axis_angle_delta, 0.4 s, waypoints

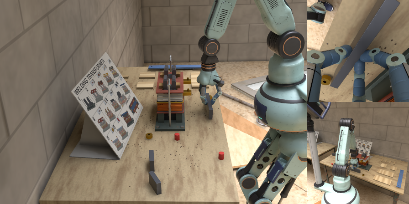R 312 26 52, 1 0 -100, 99 -13 1, 10, tips 0 -19 147, 6 7 142, -7 8 142. Base. Camera 688 1558 802, -8 -90 -43, -99 11 -4

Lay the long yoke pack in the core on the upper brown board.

position: 2.5 -0.6 8.1; rotation: 0.22 0.57 -0.80 0.6; gripper: 0.0; thumb: 0.0 2.3 -1.2; index: -1.4 -1.2 -1.2; middle: 1.3 -1.1 -1.1
base: 0.0 0.0 0.0
